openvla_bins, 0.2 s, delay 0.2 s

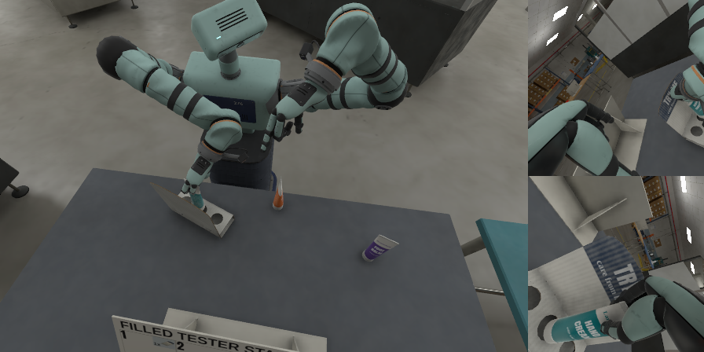R -196 35 670, -38 48 79, -46 64 -61, 4, tips 13 31 105, 18 47 106, 3 48 105. L 35 -74 471, -13 65 75, 73 -45 51, 61, tips 13 11 103, 13 -89 104, 5 -36 62. Base. Camera 735, 3 -57 -82

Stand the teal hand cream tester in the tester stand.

128 128 128 128 128 128 0 128 128 128 128 128 128 128 128 128 128 128 128 128 128 128 191 128 128 128 128 128 128 128 128 128 128 128 128
